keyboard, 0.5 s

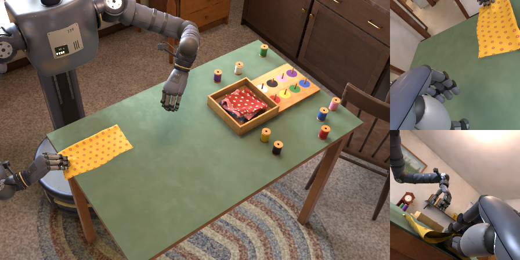R -416 1284 958, 78 42 46, 36 -91 22, 0, tips 16 39 125, 23 50 126, 4 48 126, -12 47 122, -28 49 109. L -40 1177 1166, 0 100 0, 45 0 89, 41, tips 15 -19 124, 21 -75 125, 4 -75 125, -13 -75 122, -27 -77 110. Base. Camera 1310, 3 75 66, 100 -4 0

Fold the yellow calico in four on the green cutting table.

R> d13 r23 w10 k6 q1 j10 L> x1
